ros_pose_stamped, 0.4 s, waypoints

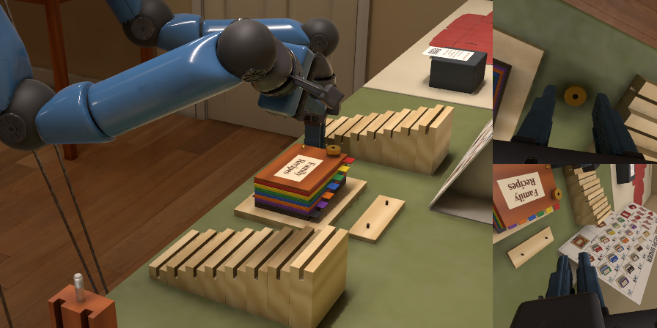R 590 -16 1068, 30 76 -58, 21 54 82, 10. L 557 280 855, 0 0 -100, 6 100 0, 41. Base. Camera 711 -1056 1476, -19 88 -44, 98 21 -1
right_pose: {position: {x: 0.5899, y: -0.0155, z: 1.0677}, orientation: {x: 0.166, y: 0.872, z: 0.452, w: 0.088}}
right_gripper: {position: 0.0100}
left_pose: {position: {x: 0.5571, y: 0.2796, z: 0.8551}, orientation: {x: -0.032, y: -0.999, z: 0.001, w: 0.001}}
left_gripper: {position: 0.0414}
base: {forward: 0.0000, left: 0.0000, turn_left: 0.000}

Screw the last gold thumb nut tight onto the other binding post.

left_pose: {position: {x: 0.5578, y: 0.2797, z: 0.8333}, orientation: {x: -0.032, y: -0.999, z: 0.001, w: -0.003}}
left_gripper: {position: 0.0174}
